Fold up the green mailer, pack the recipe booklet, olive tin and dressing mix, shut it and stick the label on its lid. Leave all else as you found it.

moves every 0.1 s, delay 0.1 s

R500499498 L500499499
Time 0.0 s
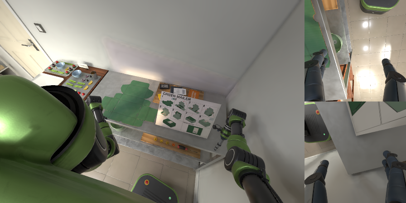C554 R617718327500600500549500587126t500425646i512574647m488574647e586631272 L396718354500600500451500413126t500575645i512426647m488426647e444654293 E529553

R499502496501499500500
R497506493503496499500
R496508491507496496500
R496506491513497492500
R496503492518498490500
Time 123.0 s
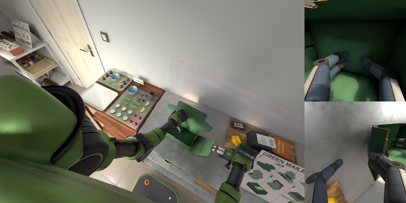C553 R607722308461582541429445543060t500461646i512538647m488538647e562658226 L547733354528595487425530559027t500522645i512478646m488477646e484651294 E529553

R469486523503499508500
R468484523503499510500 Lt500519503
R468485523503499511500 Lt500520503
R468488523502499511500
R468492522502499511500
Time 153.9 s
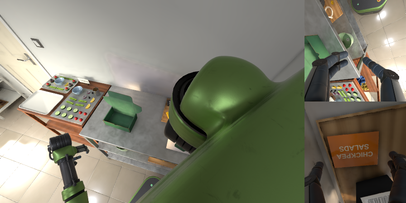C552 R615734404505600498467500406126t500415640i512584641m488584641e560639327 L391701302518595525428530438034t500526645i512475647m488475647e437653225 E450552

R500516498
R500510497
R499505496
R499503495
R498501494
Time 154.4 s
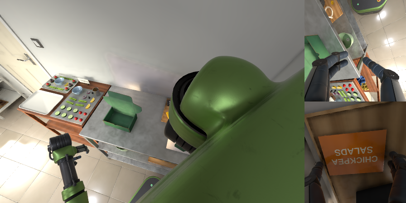C552 R615739404505600498467500406126t500415640i512584641m488584641e563635330 L391701302518595525428530438034t500526645i512475647m488475647e437653224 E450552

R498501493
R498500493
R498500495
Rt500502501
hold
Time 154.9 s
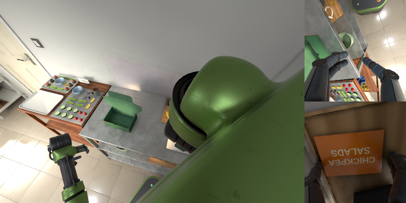C552 R614740402505600499467500406126t500413639i512584641m488584641e562637328 L391701302518595525428530438034t500526645i512475647m488475647e437653225 E450552

Rt500503501
hold
Rt500502501i500497502m500496502
Rt500499500m500496503
Ri500497503m500496503
R500499498i500496503m500496503
Ri500495503m500494504
Ri500493504m500493504
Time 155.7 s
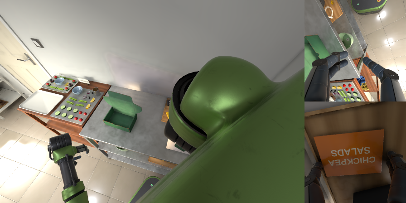C552 R614740402505600498467500406126t500413639i512580643m488581643e562637328 L391701302518595525428530438034t500526645i512475647m488475647e437653225 E450552

Ri500493503m500492503
Ri500493502m500490503
Ri500492502
Ri500495501m500495502
Ri500494501m500497502
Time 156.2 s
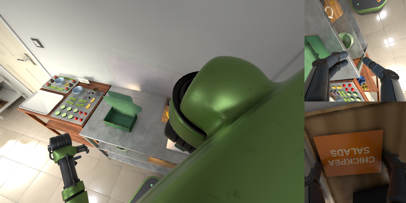C552 R614740402505600497467499406126t500413638i512574646m488576645e563637329 L391701302518595525428530438034t500526645i512475647m488475647e437653225 E450552

Ri500493501m500498502
Ri500492501m500496502
Ri500492501m500494502
Ri500492501m500493501
Ri500492501m500494501
Ri500492501m500497501
Ri500491502m500491502
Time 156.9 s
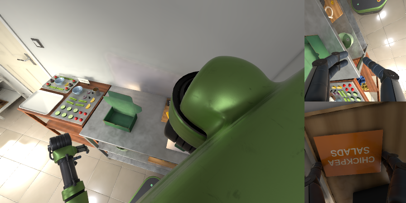C552 R614740402504600497467499405126t500413638i512567645m488573645e563636329 L391701302518595525428530438034t500526645i512475647m488475647e437653225 E450552

Ri500496502
hold
Rm500491502
Ri500497501
Rm500492502
Rm500491502
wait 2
Ri500498501m500491502
Rt500515507i500488503m500487504
Rt500528511i500477504m500476505
Rt500538511i500467503m500467504
R500500499i500466503m500467504
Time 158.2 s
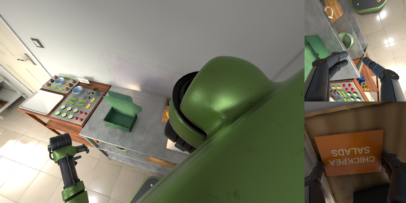C552 R614739403504600497467499405126t500417641i512567646m488568646e563636329 L392701302518595525428530438034t500526645i512475647m488475647e438653225 E450552

R500490500i500465503
R500476500
R499460496496496499500t500537508i500467498m500468499
R498444495493493499500t500530504i500471497m500472497
R487436495492489498500t500523498i500476495m500476495
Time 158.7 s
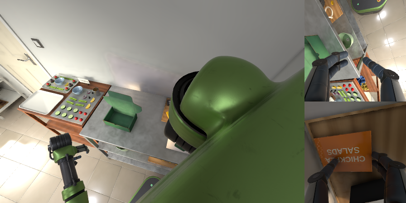C552 R614729402506600496471498404065t500457651i512538648m488539648e557644322 L391701302518595525428530438034t500526645i512475647m488475647e437653226 E450552

R471438493492486497500t500522493i500477494m500477494
R455448493494484498500t500531485i500472493m500472493
R462465494496488498500t500532483i500466490m500466490
R477481495t500503501i500505504m500505504
Rt500492507i500507506m500506506
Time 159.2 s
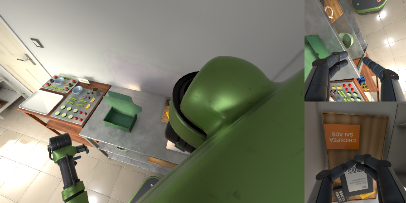C552 R602710399511599490488492401000t500493638i512502640m488503640e548650314 L392701302518595525428531438034t500526645i512475647m488475647e438653225 E450552

R499498499t500490508i500507506m500507506
Rt500499503i500500502m500499502
Rt500504501i500496501m500496501
Rt500505500i500495500m500495500
Rt500506500i500495500m500495500
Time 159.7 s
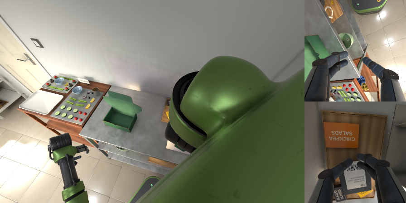C552 R601710399510599490488491401005t500487646i512510647m488510647e547650314 L391701302518595525428530438034t500526645i512475647m488475647e437653224 E450552

R501499498t500495500i500507500m500507500
R504501499501501500500t500485500i500518500m500517500
R508503500502502500500t500476500i500524500m500524500
R510504501503503501500t500473500i500528500m500528500
R511504501503503501500t500472500i500529500m500529500
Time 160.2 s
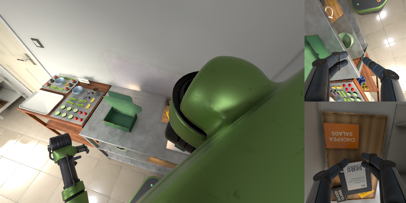C552 R603711400510599491486492401044t500468646i512529647m488529647e548650314 L391701302518595525428530438034t500526645i512475647m488475647e437653225 E450552

R511504501503503501500t500472499i500530499m500530499
R511504501503503500500t500473499i500529499m500529499
R511503501503503500500t500472499i500529499m500527499
R510504501502503501500t500473494i500528494m500528494
R510504501502503501500t500477491i500522491m500523491
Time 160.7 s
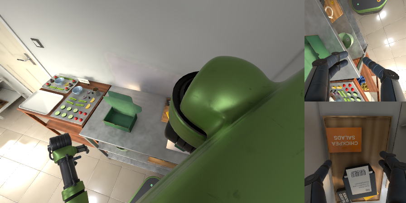C552 R607713401509599494482496402126t500425645i512575646m488573646e550649316 L391701302518595525428530438034t500526645i512475647m488475647e437653225 E450552

R510505501502503501500
R510505501503503500500t500493495
R509506501503503500500
R508507500
R507508500502502500500
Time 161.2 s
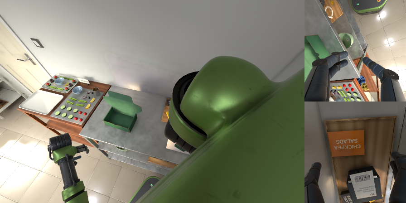C552 R611716402508600497478499402126t500411637i512587638m488588638e553647317 L391701302518595525428530438034t500526645i512475647m488475647e437653225 E450552

R507508500502502500500
R506509500
R506509501
R504510501501501500500
R503510500
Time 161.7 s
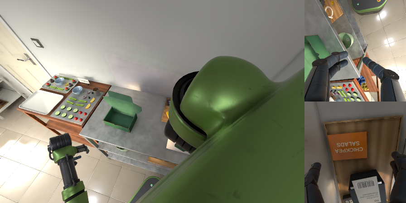C552 R614720403507600498476500403126t500411637i512588638m488588638e555646319 L391701302518595525428530438034t500526645i512475647m488475647e437653225 E450552

R502510500
R502510499
R502510500500500499500
R502510500
R502510500
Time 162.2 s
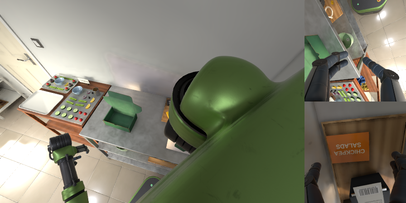C552 R615725403508600499476501403126t500411637i512588638m488588638e556644320 L391701302518595525428530438034t500526645i512475647m488475647e437653225 E450552

R502511500
R502511499
R502511500
R501509499
R501506499500500499500
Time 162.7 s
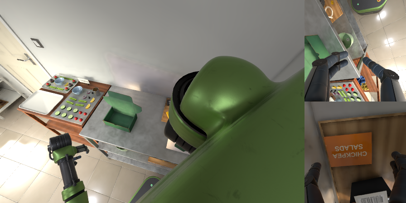C552 R615729404508600499476501403126t500411637i512588638m488588638e558642323 L391701302518595525428530438034t500526645i512475647m488475647e437653225 E450552

hold
R500499499
hold
hold
hold
hold
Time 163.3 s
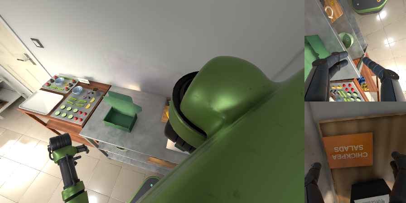C552 R615730404509600498476501403126t500411637i512588638m488588638e558642323 L391701302518595525428530438034t500526645i512475647m488475647e437653225 E450552

R501509501
R501518504
R501523504500500499500
R500521503
R500517501
R500511498500500499500e521463530
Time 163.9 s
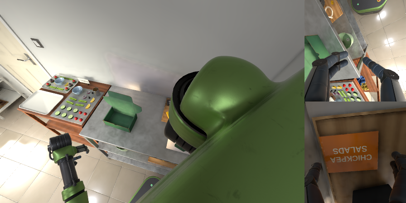C552 R616738405510600498476501403126t500411637i512588638m488588638e564633332 L391701302518595525428530438034t500526645i512475647m488475647e437653224 E450552

R500505496500501499500e513477518
Re501497502
R499499494500500501500
R498498493500500502500
R498498491500500503500
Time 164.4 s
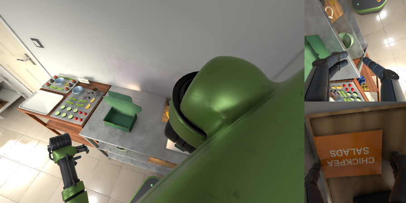C552 R616740405510599498475501403126t500411636i512588638m488588638e566630334 L391701302518595525428530438034t500526645i512475647m488475647e437653224 E450552

R497498490500500503500
R498498489500500503500
R498498490500500503500
R499498492
hold
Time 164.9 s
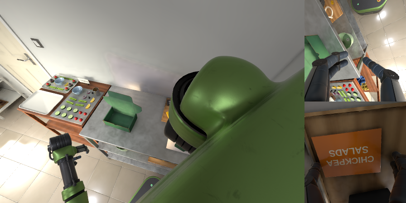C552 R615740402506600498475499403126t500411636i512588638m488588638e563637328 L391701302518595525428530438034t500526645i512475647m488475647e437653224 E450552

hold
hold
Rt500501501
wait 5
R501498498500498500500t500502501i500495503m500494504
R502498499500497500500
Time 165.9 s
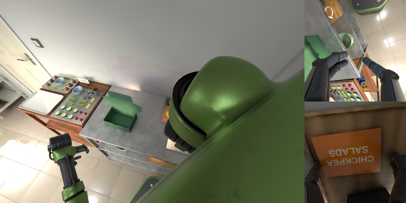C552 R615740401505600498476499403126t500411637i512587638m488587639e563637328 L391701302518595525428530438034t500526645i512475647m488475647e437653224 E450552

R503498500500497500500i500495503m500494504
R502498502i500496503m500495503
hold
Rt500504502i500499500m500496501
Rt500514507i500491504m500489505
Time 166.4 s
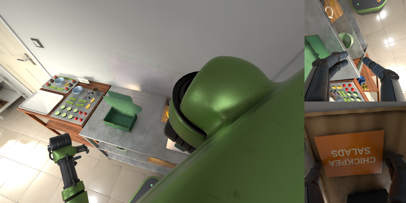C552 R616740402505600498478499402126t500413638i512581642m488580643e565634330 L391701302518595525428530438034t500526645i512475647m488475647e437653224 E450552

R500498499t500525510i500483506m500480507
Rt500532510i500477508m500474508
Rt500501502i500500501m500500501
Rt500496499i500506498m500505498
Rt500495499i500506498m500506498
Ri500505498m500505498
